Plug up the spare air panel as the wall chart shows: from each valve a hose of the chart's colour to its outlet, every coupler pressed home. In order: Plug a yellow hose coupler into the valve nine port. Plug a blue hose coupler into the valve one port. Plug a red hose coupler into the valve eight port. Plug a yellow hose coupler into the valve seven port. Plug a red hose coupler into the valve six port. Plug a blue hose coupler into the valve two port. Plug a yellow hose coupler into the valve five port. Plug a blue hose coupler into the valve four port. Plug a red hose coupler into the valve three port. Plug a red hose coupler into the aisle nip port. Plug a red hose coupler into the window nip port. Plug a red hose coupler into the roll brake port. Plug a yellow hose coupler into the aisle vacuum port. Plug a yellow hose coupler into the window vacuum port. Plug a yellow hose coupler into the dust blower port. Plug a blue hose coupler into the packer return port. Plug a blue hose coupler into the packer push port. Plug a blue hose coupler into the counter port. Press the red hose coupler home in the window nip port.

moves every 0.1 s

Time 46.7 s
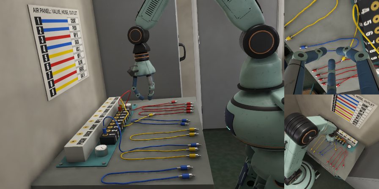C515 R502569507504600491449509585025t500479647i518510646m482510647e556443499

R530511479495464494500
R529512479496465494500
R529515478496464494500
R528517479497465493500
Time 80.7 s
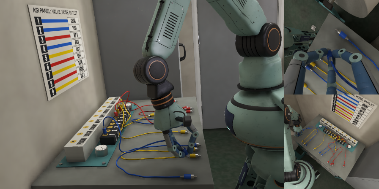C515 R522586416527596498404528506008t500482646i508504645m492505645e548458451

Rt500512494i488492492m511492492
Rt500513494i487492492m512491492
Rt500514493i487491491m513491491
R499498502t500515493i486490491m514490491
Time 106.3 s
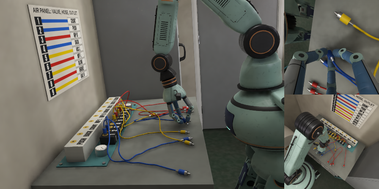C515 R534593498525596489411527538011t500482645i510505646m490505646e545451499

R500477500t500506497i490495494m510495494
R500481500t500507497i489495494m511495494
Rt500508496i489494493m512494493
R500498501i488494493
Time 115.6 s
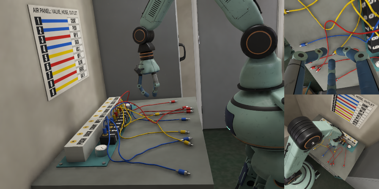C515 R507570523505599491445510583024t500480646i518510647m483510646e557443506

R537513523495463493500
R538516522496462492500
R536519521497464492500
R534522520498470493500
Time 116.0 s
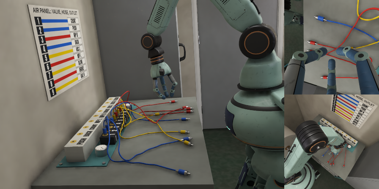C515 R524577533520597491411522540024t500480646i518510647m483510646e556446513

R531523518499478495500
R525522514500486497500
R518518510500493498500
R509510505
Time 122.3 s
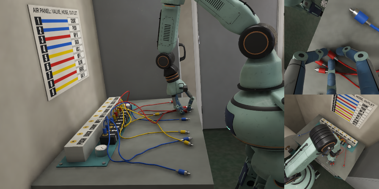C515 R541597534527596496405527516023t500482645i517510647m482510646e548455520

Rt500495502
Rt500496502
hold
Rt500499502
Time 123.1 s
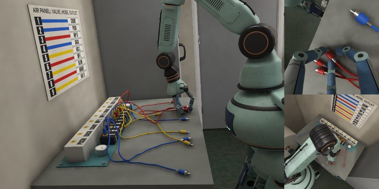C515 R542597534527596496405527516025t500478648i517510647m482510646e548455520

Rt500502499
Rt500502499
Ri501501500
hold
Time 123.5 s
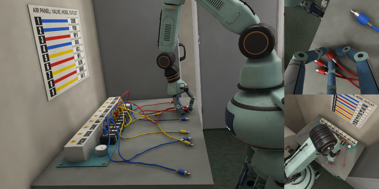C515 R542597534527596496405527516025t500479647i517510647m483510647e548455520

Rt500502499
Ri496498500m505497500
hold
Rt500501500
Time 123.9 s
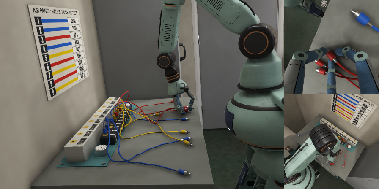C515 R542597534527596496405527516021t500480646i515509647m486508647e548455520

R500502500t500500501i496498500m505497500
R500501500i496498500m501500500
R500498501i496497500
R500494501t500501499i496497500
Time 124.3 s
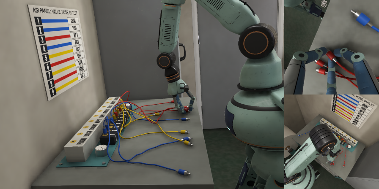C515 R542597534527596496405527516017t500479647i512507647m487508647e549454520

R500489500t500503499i498499499m504498498
R500484500t500512494i488493492m515491491
R500479500t500520490i478488483m525486483
R500478500t500523488i473485478m529484478
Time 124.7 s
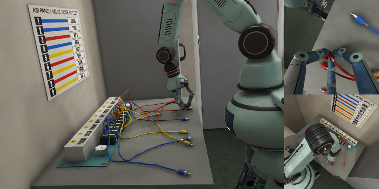C515 R542590534526596496405527516010t500484645i509504645m489506646e553449517

R500487499t500520489
R500496500i474487481
hold
Rt500516492i477490484m524486483
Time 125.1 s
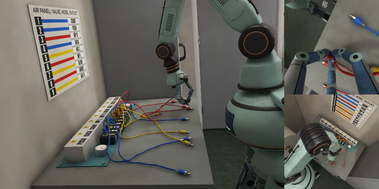C515 R542586534526596496405527516008t500485645i509504645m490506645e556447516

Rt500512494i481492488m520489487
hold
R499497499t500511495i484494491m518490489
R494486497500501500500t500509495i486495492m516491490
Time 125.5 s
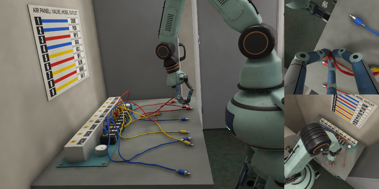C515 R542586534526596496405527516009t500484645i509504645m490506646e556447516

R488475494500504501500t500509496i486496492m515492491
R482465491500509503500t500508496
R477460488501516504500t500509496i485495492m516492491
R471458485502525506500t500510495i484495491m518491490
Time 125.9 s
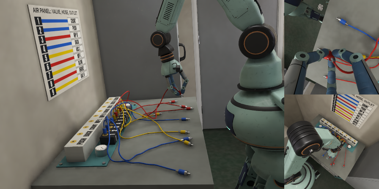C515 R534571530522597493407523530009t500484645i509505645m490506646e564440509

R465458482503532509500t500512494i483494489m519490488
R461463479504536509500t500511495i483494490
R458469477505536509500
R458479478505533508500
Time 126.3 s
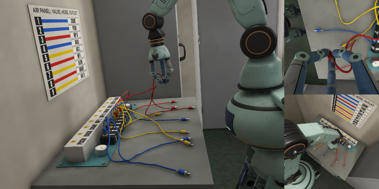C515 R517555521506600494432509573009t500484645i509505645m490506646e572435500

R458486478506531507500
R459491478506529505500
R461493479506528504500i484495491m519491488
R462495480507527504500
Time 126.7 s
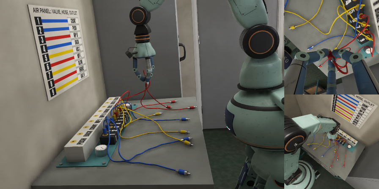C515 R499550513498600503470497595009t500485645i509505645m490506646e568436496

R461495479508527504500
R459495477508528503500
R457496476508530502500
R453498475509532500500
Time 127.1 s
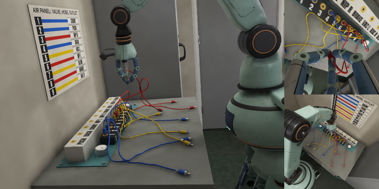C515 R480548504499599516514484598009t500485645i509505645m490507646e556442491

R450502474509533499500
R449511473509533499500
R456524477508528498500
R475543486505519498500t500510495i484496491
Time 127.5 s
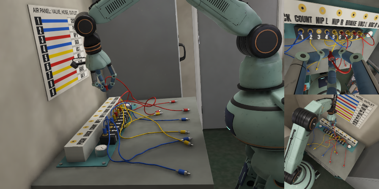C515 R459552493513596526555471578009t500485645i509505645m490507646e532463483

R493555495503511499500
R505553499
R508546499
R506535500
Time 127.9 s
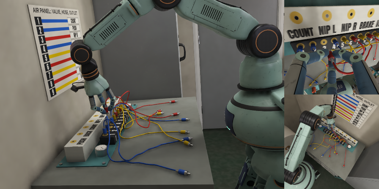C515 R459575492517595528562468571009t500485645i508506645m490507646e524475482

R503524500
R502512500
hold
R500500500
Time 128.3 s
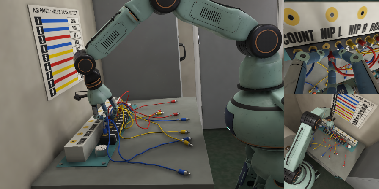C515 R460581492517595528562468571009t500485645i508506645m490507646e523477482

hold
hold
R500504500499500499500
R500508500498501498500
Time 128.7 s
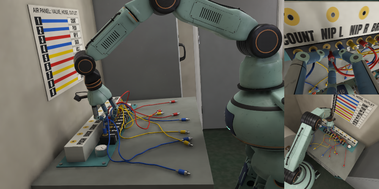C515 R460582492518595526562468572009t500485645i508506645m490507646e523478482

R499508500
R499506500500500499500
R500504500
R500504500i486494492
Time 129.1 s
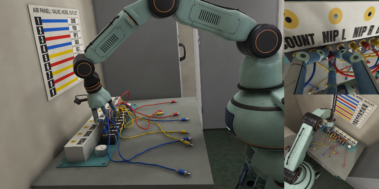C515 R460585492519595526562468572009t500485645i508506645m491507646e521481482

hold
hold
hold
hold
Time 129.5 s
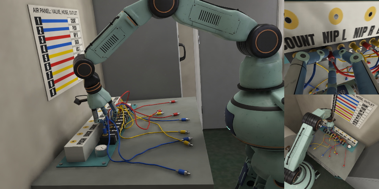C515 R460585492519595526562468572009t500485645i508506645m491507646e521481482

hold
hold
hold
hold
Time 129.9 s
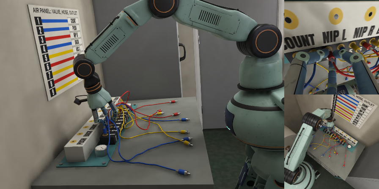C515 R460585492519595526562468572009t500485645i508506645m491507646e521481482

R501506501t501512494i483491489m521488485
R501511501t501520488i474486480m530483475
R501513501t501521488i473485479m530482474
R501515501t501520488i473485478
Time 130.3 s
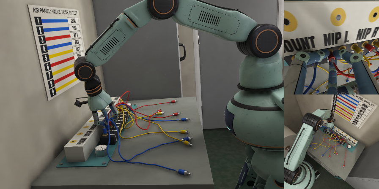C515 R459588492519595526562468572007t500487644i507507645m492508645e521482482

Rt501520489
R502510502t500520488i474482477m527480477
R502509502
hold
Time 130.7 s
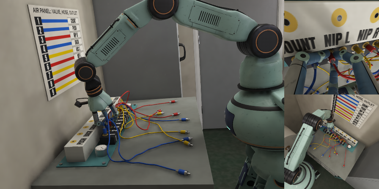C515 R459588492518595526562469572007t500488643i506508644m494510644e521482482

hold
hold
R500505501t500510495i486490490m514488490
R500502500t500500501i499500500m501500500
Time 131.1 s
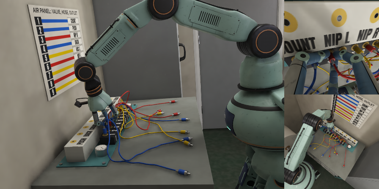C515 R459588492518595526562469572008t500487643i507508644m494511645e521482482

R500501500t500498500i502501500m499501500
R499500500t500497500i502501500m498501500
R499496499
R498492498
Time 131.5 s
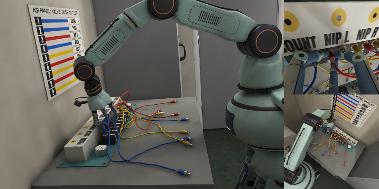C515 R459586491519595526562468572014t500484643i509510645m491513646e521482482

R498493498m500499499
Rt500503499
Ri499499499
Rt500503500m502497498
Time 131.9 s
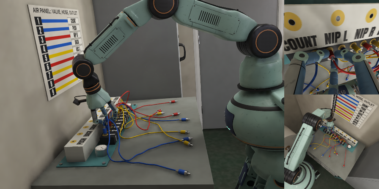C515 R459585491519595526562468572013t500486643i510510645m490514646e521482482

hold
hold
Rm503497498
R499496498i498499499m503496498
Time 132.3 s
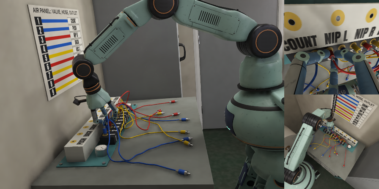C515 R459585491519595526562468572013t500487643i510510645m490513645e521482482

R497485496
R494473492
R492463489i500501500
R496461494499496500500t500497501i506502501m497499499
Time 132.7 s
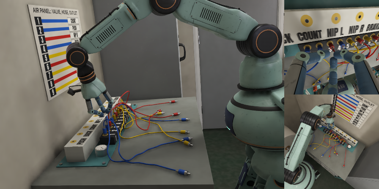C515 R456572487518595526561468572009t500487643i508509644m492510644e523478480

R510470510498486501500t500495502i508502502m493500502
R520480522496476502500t500494503m491501503
R523491525494468502500i505500501
R520499523493465501500t500497501i503500501
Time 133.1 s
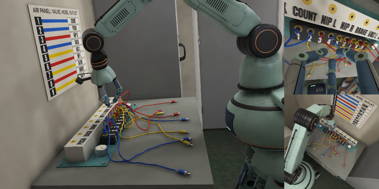C515 R464565496505597524529476592022t500481646i516510646m484510646e533462484

R517502520493464500500m498500501
R516503519493465500500t500499500
R516503519494467499500
R515502519494468498500
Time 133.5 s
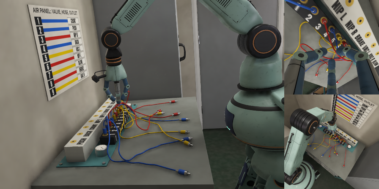C515 R471566504495599514478485596024t500480646i517510646m483510647e542453491

R514503517494469497500
R513503516495470497500
R513504516495470496500
R514504518495468495500
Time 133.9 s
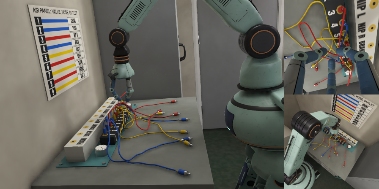C515 R477568511496600504436494577024t500480646i517510646m483510647e545450497

R514504519496466495500
R514505518496466494500
R514506518497464493500
R514507519498464493500
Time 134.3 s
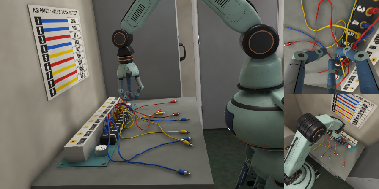C515 R484570519504600498406505534024t500480646i517510646m483510647e545451503

R515508519499464493500
R515508518500463492500
R514509517501463492500
R514511517502463493500
